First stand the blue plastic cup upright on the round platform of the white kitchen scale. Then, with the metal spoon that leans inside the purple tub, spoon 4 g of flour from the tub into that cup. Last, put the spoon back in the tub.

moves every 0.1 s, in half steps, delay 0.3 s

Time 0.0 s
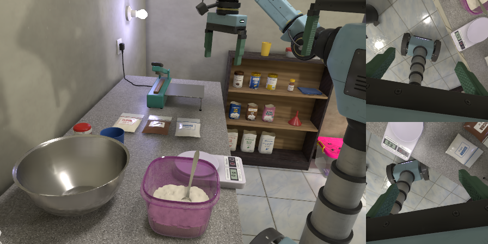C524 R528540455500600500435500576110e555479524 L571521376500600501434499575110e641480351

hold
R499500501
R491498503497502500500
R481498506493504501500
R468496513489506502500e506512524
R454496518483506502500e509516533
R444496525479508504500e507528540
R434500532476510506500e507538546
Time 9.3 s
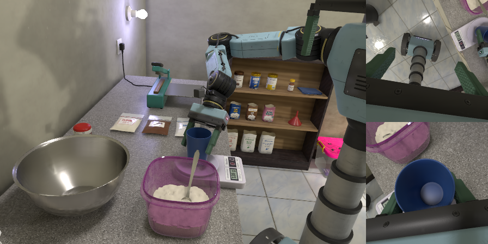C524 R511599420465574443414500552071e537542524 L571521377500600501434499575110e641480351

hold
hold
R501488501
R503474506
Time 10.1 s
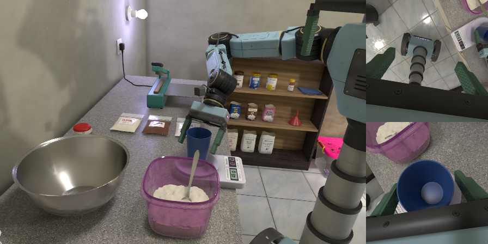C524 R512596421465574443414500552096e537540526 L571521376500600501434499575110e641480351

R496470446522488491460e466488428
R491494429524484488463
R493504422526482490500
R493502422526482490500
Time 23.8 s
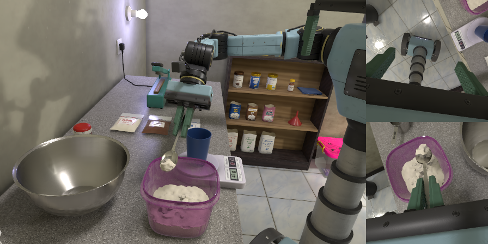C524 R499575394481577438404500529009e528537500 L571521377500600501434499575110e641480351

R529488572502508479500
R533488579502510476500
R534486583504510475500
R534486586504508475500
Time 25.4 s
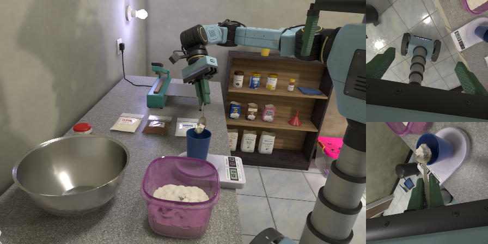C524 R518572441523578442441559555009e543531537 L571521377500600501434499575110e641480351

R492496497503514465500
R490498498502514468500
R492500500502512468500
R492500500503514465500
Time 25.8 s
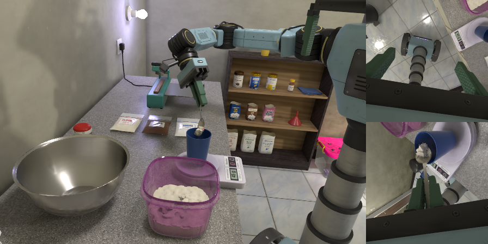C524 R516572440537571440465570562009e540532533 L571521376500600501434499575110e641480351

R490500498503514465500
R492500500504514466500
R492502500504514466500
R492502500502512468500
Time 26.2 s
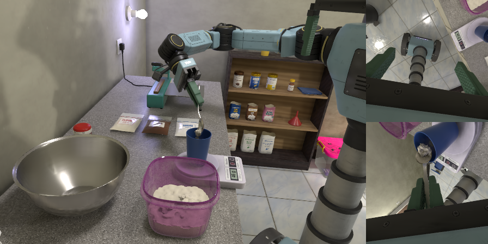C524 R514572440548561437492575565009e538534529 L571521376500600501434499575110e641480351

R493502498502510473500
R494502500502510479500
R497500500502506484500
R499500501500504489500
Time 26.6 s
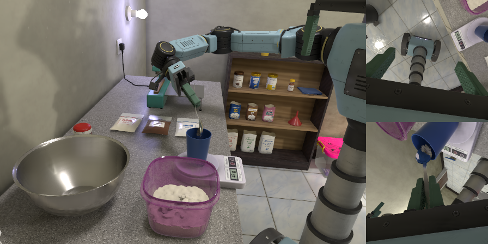C524 R512572440555549433517573566009e537536526 L571521376500600501434499575110e641480351

hold
hold
hold
hold
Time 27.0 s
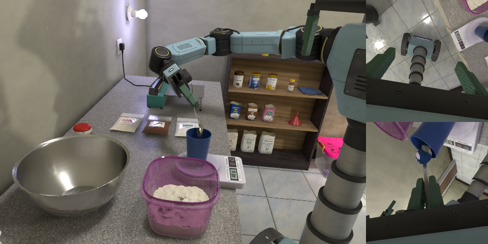C524 R511572440557543430528570566009e537537526 L571521376500600501434499575110e641480351

hold
hold
hold
hold
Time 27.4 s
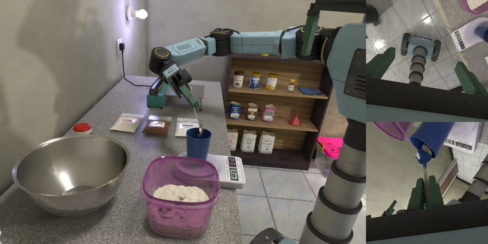C524 R511572440557543430528570566009e537537526 L571521376500600501434499575110e641480351

hold
hold
R499496499501498504500
R499488499500494508500
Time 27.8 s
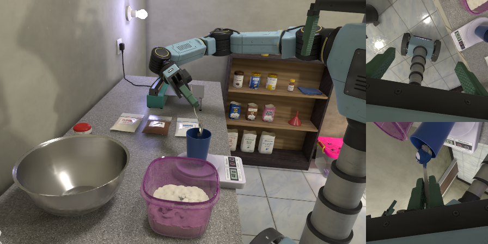C524 R511572440557543430528570566009e537537526 L571521377500600501434499575110e641480351

R500476497501488516500
R500466497502486523500
R499460496502482526500
R499462493502480528500
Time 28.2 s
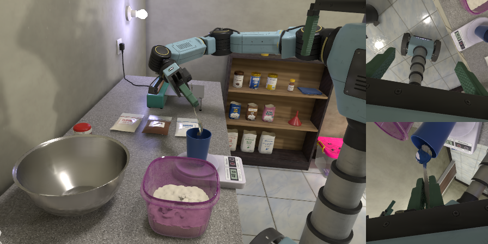C524 R511569440557548433520571567009e536536525 L571521377500600501434499575110e641480351

R498474477502480528500
R498488460502480528500
R496496452502480528500
R496500449502480528500e482484451
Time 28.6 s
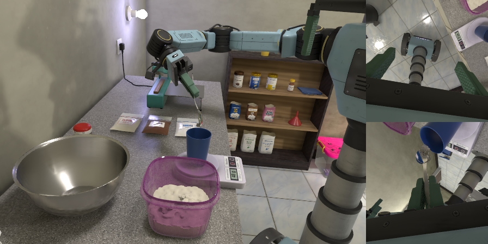C524 R511562438555559441498572570009e534533521 L571521377500600501434499575110e641480351

R497500448503480530500e485482451
R497500448502480531500
R497502448500480530500
R497502448502482528500
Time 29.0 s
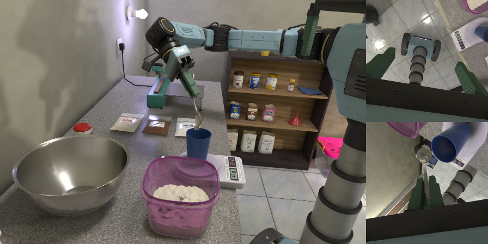C524 R510561426548573452468565569009e530531510 L571521376500600501434499575110e641480351

R499502449502482528500
R500502450502480528500
R499502452503480530500
R499504452503480530500
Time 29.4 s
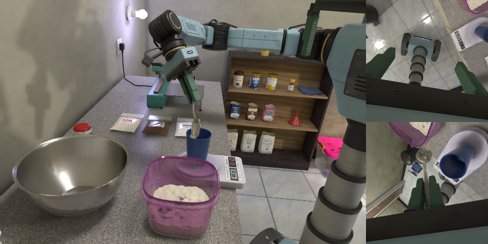C524 R509562416539583460448556564009e528529499 L571521377500600501434499575110e641480352

R500506450500480530500
R500506450500480530500
R500504450502480528500
R499504452502480528500
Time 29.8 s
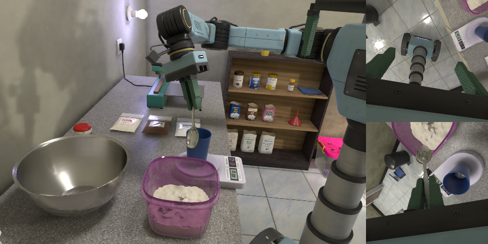C524 R509562405525591467427540555009e527526488 L571521376500600501434499575110e641480352

R499508452502480528500
R500508453502480528500
R500512453502480528500
R500520456502482528500
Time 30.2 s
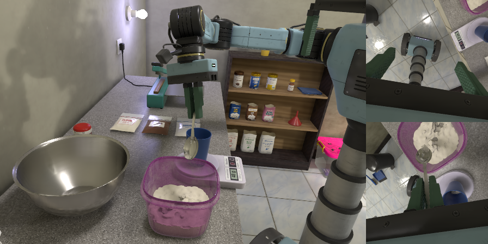C524 R509564393507596472411519541009e527524478 L571521376500600501434499575110e641480352

R498546472501488518500e503510483
R499572490500494508500e499524496
R500584500e498536504
R501582501e500540506
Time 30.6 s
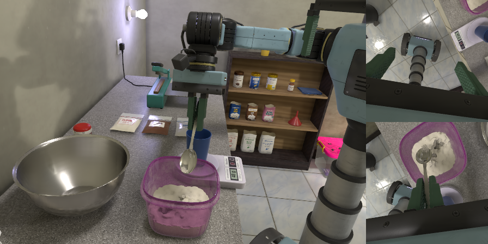C524 R509568384493596474405502530009e529525471 L571521376500600501434499575110e641480351

R500564497e501528501
R499546493
R496534487
R495530483
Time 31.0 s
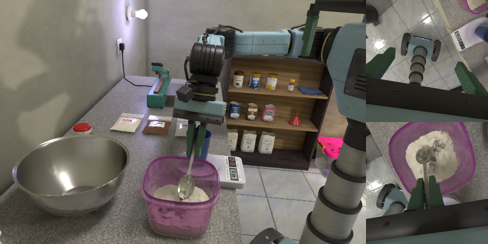C524 R508585384492596474404500528009e529532471 L571521376500600501434499575110e641480351

R494526481
R495526480
R495524483
R495520486
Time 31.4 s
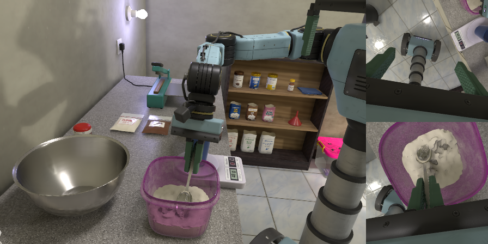C524 R507593381492596474404500528009e530535467 L571521377500600501434499575110e641480351

hold
hold
R501492504
R503484509
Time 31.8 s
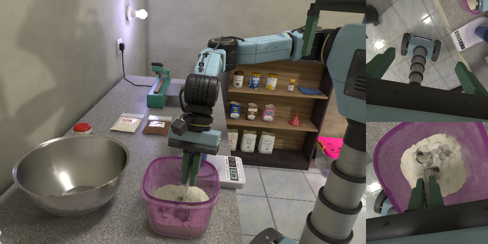C524 R506598378492596474404500528009e531538464 L571521377500600501434499575110e641480351

R504478510
R504476513
R504474513
R504474513
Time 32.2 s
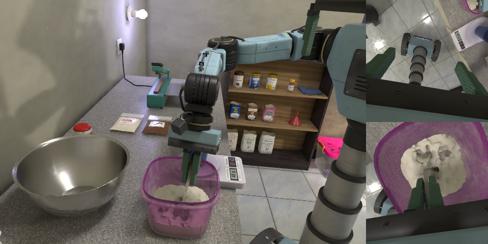C524 R507595379492596474404499528009e530536466 L571521376500600501434499575110e641480351

R504474516497500500500
R504474516491500503500
R505470517483500505500
R506466519476500506500
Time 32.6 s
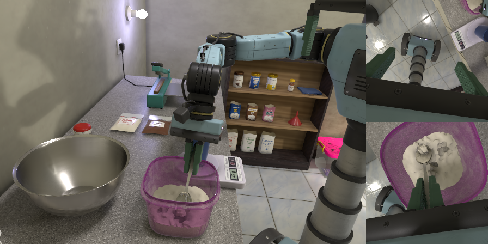C524 R508590382492596473404500528009e529534470 L571521376500600501434499575110e641480351

R506464521471500508500e492496576
R506462521469500507500e496498581
R505464520469500507500e499498572
R505470517473500506500
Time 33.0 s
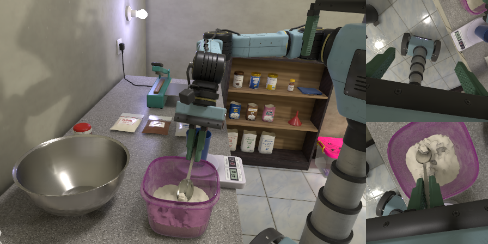C524 R509582386486589457404499529009e527533484 L571521377500600501434499575110e641480351

R505478511480500505500
R503488506487500504500
R501494501
R500498500
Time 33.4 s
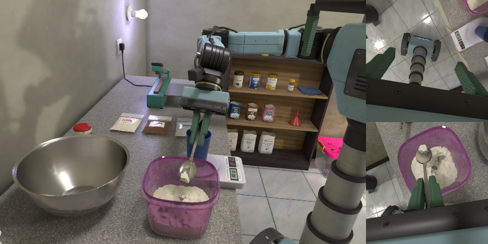C524 R510575390482578440404500529009e527533497 L571521377500600501434499575110e641480351

hold
hold
hold
R499500501503498503500
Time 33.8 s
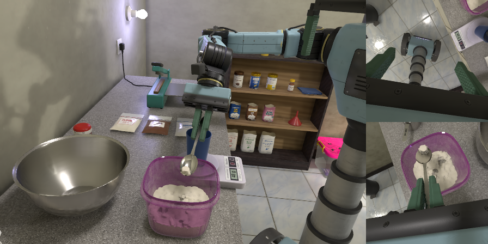C524 R510575390481576438404500529009e528533498 L571521377500600501434499575110e641480351

R497500500508496506500
R497498500512492510500
R497498500519488515500
R496498498525486518500
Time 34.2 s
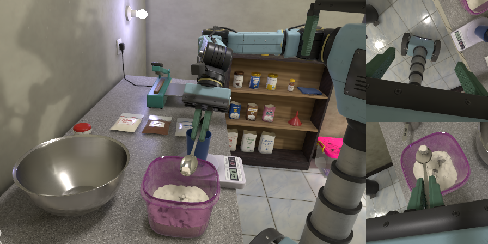C524 R510575390481577440404498528009e527533497 L571521377500600501434499575110e641480351

R497498497526486519500
R499498496525486521500
R497500497525486521500
R499500499526484519500
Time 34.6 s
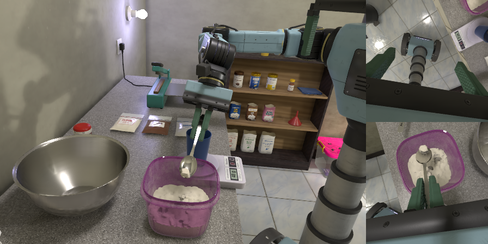C524 R509574390477584450403483517009e527530491 L571521377500600501434499575110e641480351

R500500497526484519500
R502502493526486519500
R502502493525486521500
R503502494525486521500
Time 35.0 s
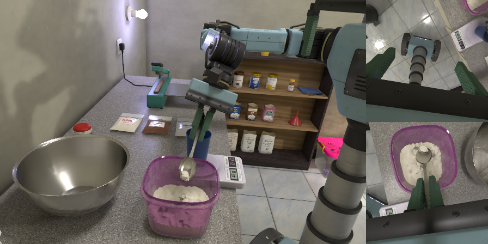C524 R509574389469588465406467501009e527526482 L571521377500600501434499575110e641480351

R504502496526484519500e508478459
R504504493526484519500
R504506493525486521500
R506506495525486521500
